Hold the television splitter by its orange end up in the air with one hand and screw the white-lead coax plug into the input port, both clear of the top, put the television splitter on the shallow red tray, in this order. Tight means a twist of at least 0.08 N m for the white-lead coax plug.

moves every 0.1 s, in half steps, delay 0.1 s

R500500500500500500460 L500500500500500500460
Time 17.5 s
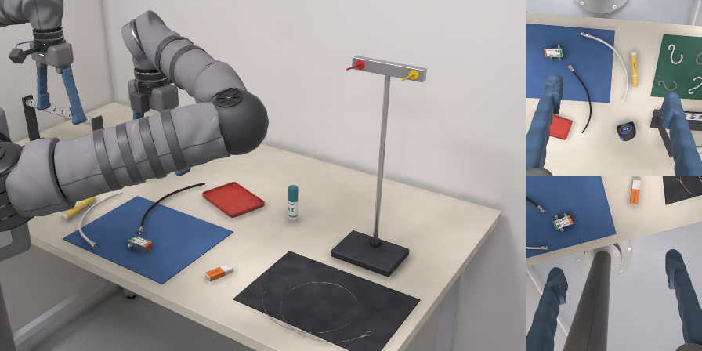C527 R445650557500600500576500435124e487598486 L382645612500600500424500565124e313602655

R500502500501502507460 L511512495500490500460
R503506500505508520460 L527532485500476500460
R504512499509512533500 L549558473500454500500
R506514500511518547460 L566580462500434500500
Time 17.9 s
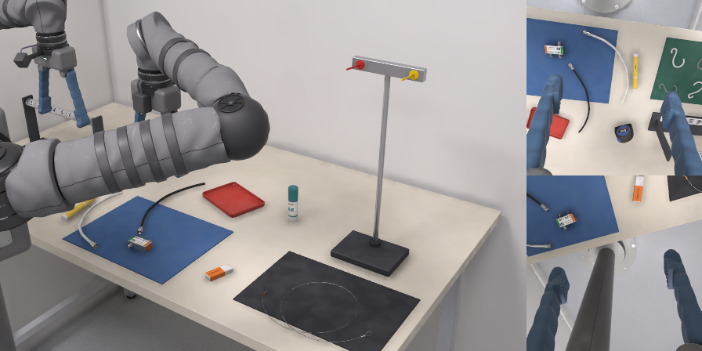C527 R445650557494600502574506433111e488600485 L384648610500600500419500559122e315603655

R503516500512520554460 L576594459500416500460
R503514500512522560460 L579600456500406500472
R503512500511520561460 L578602457501402499500e594590489
R503510500509520563474 L573602458500400497500
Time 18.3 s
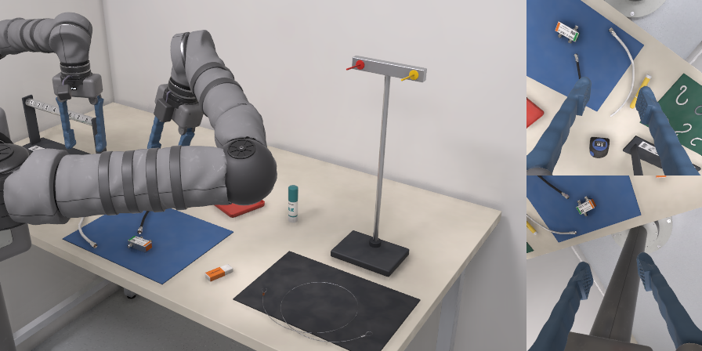C527 R445653557464593511560532426044e490613474 L397664603499600500401499514059e331612655

R501508501507518562500 L572604460500400497500
R501508501504518562500 L569606463500398497500
R501508501504516562500 L568610464501400499500
R503508500502516564500 L563614465501402499500
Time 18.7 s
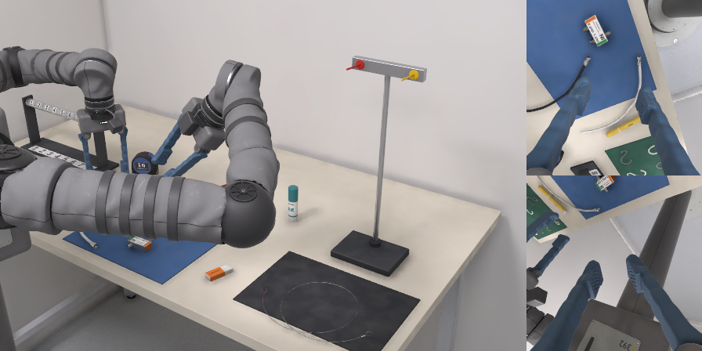C527 R446654557434573519536552422032e489626465 L409681597499600500410499456059e346628651

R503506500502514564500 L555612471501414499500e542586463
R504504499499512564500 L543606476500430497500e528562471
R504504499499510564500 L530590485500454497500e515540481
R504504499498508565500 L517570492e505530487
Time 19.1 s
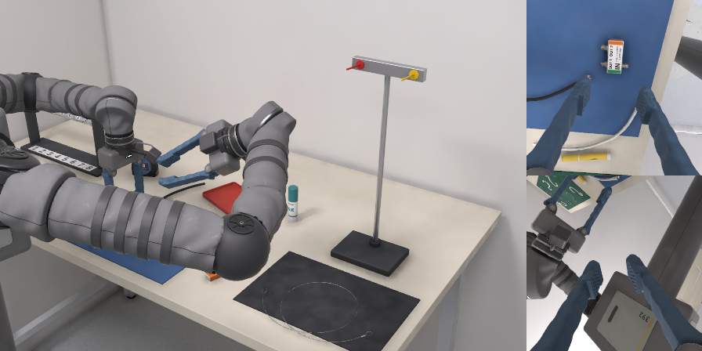C527 R446655557414544525508561421032e487637460 L418700592499600500441499419059e354643645

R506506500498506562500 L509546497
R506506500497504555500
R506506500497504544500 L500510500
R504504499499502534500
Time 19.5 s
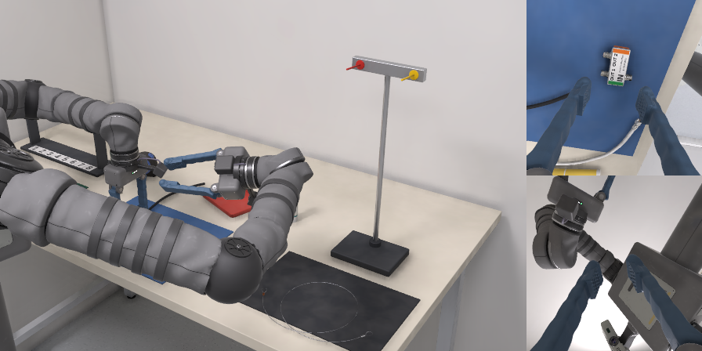C527 R447656557405512528484558420032e484647459 L420708591500600500446500416059e355647643

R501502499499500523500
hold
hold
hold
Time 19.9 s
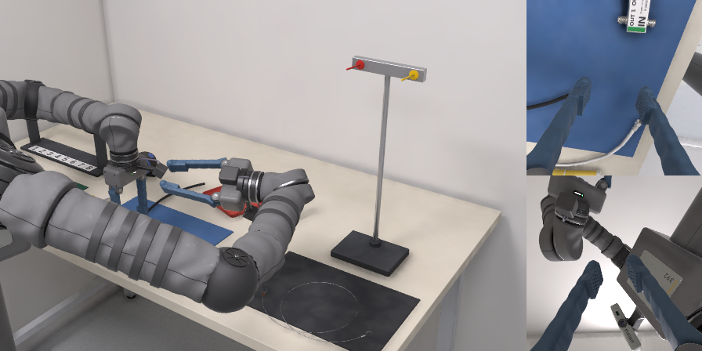C527 R448656557404500528477555420032e483651460 L420708591500600500446500416059e354647643

hold
R514500492 L515498486500496500505
R533500483 L532498473500494500500e542492483
R555500471 L551498455500490500500e566486471
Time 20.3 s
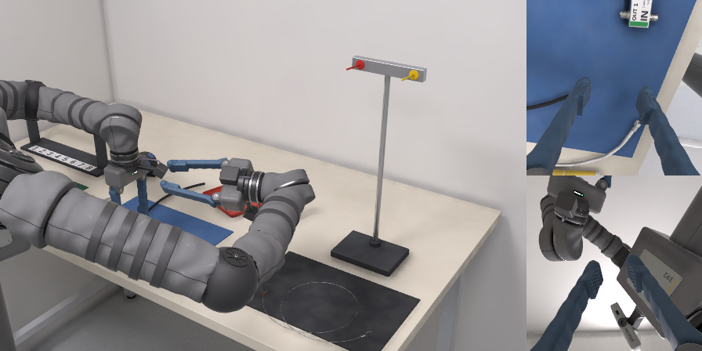C527 R448656556404500528477555420032e483651460 L421708590500600500447500415059e355647643

R565500464 L561498445500488500500
R565500464 L561498443500486500500
R559500467 L555498448500488500500
R546500473 L544498459501492499500e552488468
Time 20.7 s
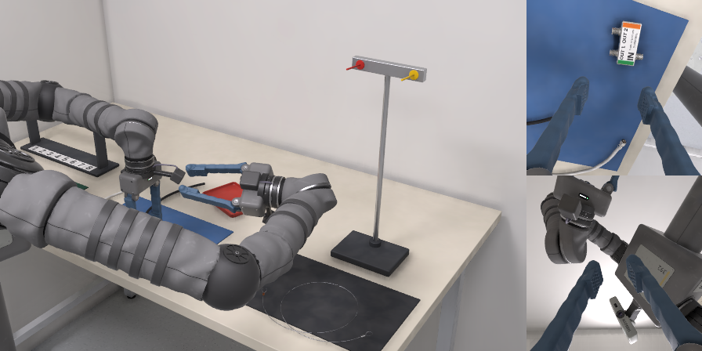C527 R459656550404500528476555420032e483649458 L431708581500600500453499412064e367645637

R533500480 L532498470e539482477
R520500489500500500500 L520498481
R509500495 L510500490499498499500
hold
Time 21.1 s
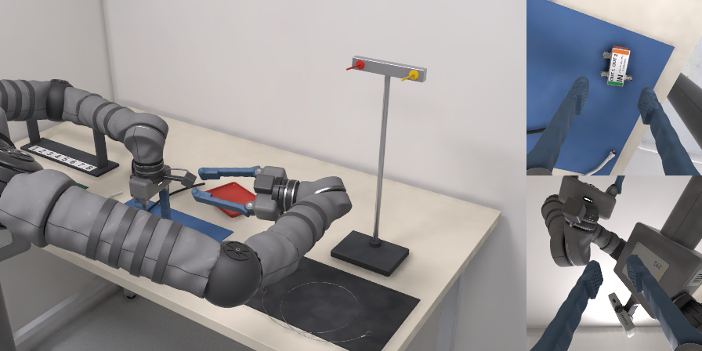C527 R465656547404500528476555420032e484647458 L436707576500600500456500410064e374643632

L500500500
L500500500500500500500
hold
L500508500
L501520499
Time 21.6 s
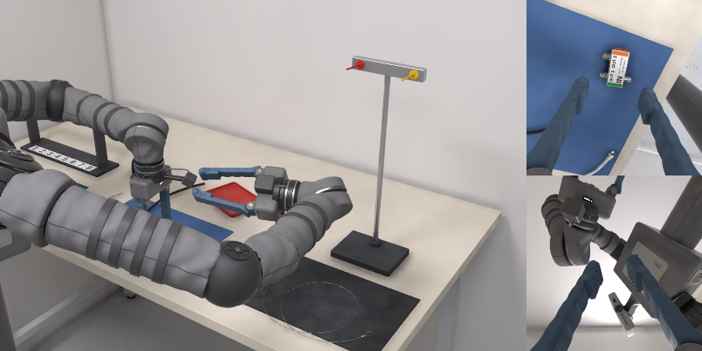C527 R465656547404500528476555420032e484647458 L436707576500600500456500410064e374643632

L503534497
L502544496
L500546497
L501542499
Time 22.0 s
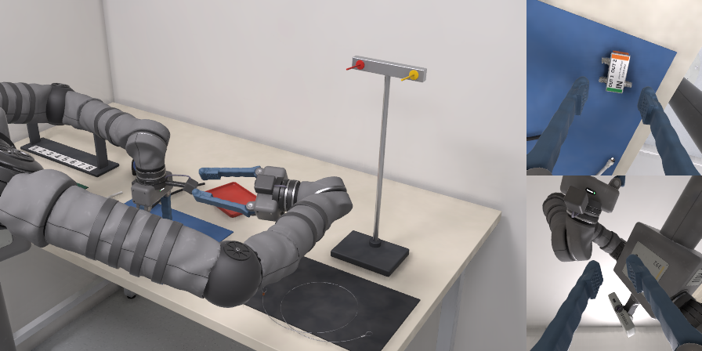C527 R465656547404500528476555420032e484647458 L437712576500600500456500410064e374646631

L501532499
L500522500
L500514500500500500460
L500508500500500500460
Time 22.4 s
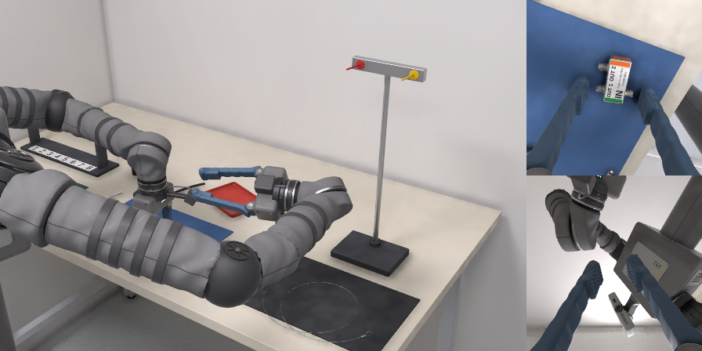C527 R465656547404500528476555420032e484647458 L437718575500600500456500410064e374649630

L500504500500500500460
L500500500500500500460
L500500500500500500490
L500500500500500500490
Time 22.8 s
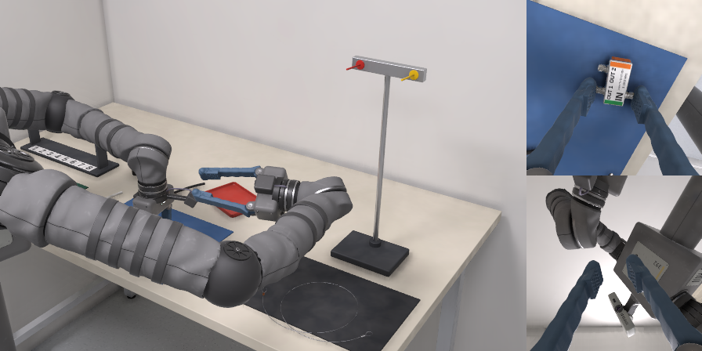C527 R465656547404500528476555420032e484647458 L437719575500600500456500410046e374650630

L500484500500500500490
L500458500
L503424503494508500500
L503396506484524504500
L503386509474540505500e491444528
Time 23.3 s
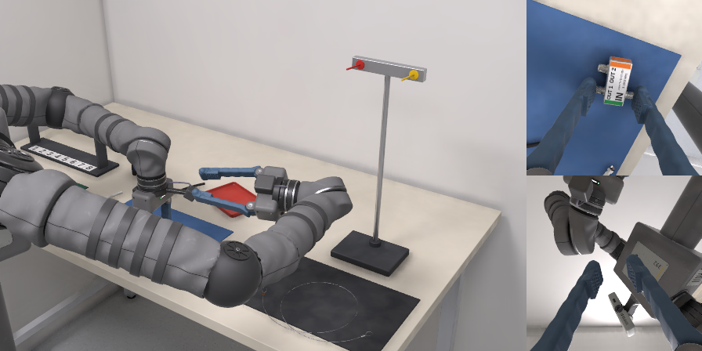C527 R465656547404500528476555420032e484647458 L437713575500600500455500411046e374646631

L504390510466552505500
L504400510462558503500
L505410511459558500500
L505420511456558497500
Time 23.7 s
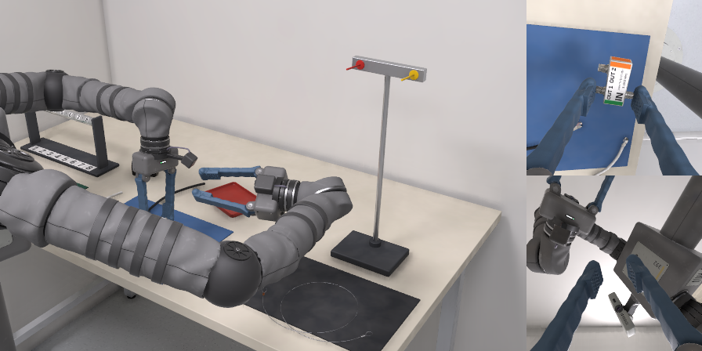C527 R465656547404500528476555420032e484647458 L437695577496598483433484427046e372637636

L505426511456556494500
R495498510 L505430511455556490500
R485494528 L505432511457554486500
R470488553503500500500 L507436513454554483500
